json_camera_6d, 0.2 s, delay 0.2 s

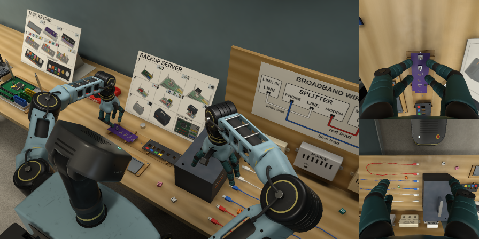R 110 150 1007, 0 73 68, -84 -37 40, 112, tips 19 -66 131, 19 66 131, -19 66 131, -19 -66 131. L -298 5 1462, 1 72 69, 60 -55 57, 24, tips 19 20 131, 19 -20 131, -19 -20 131, -19 20 131. Base. Camera 1872, 0 -73 -69
{"right": {"position": [0.110, 0.150, 1.007], "rotation": [-0.541, 0.576, -0.612, -0.841, -0.368, 0.397], "gripper": 0.112, "thumb": [0.019, -0.066, 0.131], "index": [0.019, 0.066, 0.131], "middle": [-0.019, 0.066, 0.131], "ring": [-0.019, -0.066, 0.131]}, "left": {"position": [-0.298, 0.005, 1.462], "rotation": [-0.798, -0.411, 0.440, 0.602, -0.555, 0.574], "gripper": 0.024, "thumb": [0.019, 0.020, 0.131], "index": [0.019, -0.020, 0.131], "middle": [-0.019, -0.020, 0.131], "ring": [-0.019, 0.020, 0.131]}, "base": [0.000, 0.000, 0.000]}

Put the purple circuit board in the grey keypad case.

{"right": {"position": [0.110, 0.150, 1.007], "rotation": [-0.541, 0.576, -0.612, -0.841, -0.369, 0.396], "gripper": 0.112, "thumb": [0.019, -0.066, 0.131], "index": [0.019, 0.066, 0.131], "middle": [-0.019, 0.066, 0.131], "ring": [-0.019, -0.066, 0.131]}, "left": {"position": [-0.296, 0.012, 1.471], "rotation": [-0.793, -0.411, 0.450, 0.609, -0.546, 0.575], "gripper": 0.024, "thumb": [0.019, 0.020, 0.131], "index": [0.019, -0.020, 0.131], "middle": [-0.019, -0.020, 0.131], "ring": [-0.019, 0.020, 0.131]}, "base": [0.000, 0.000, 0.000]}
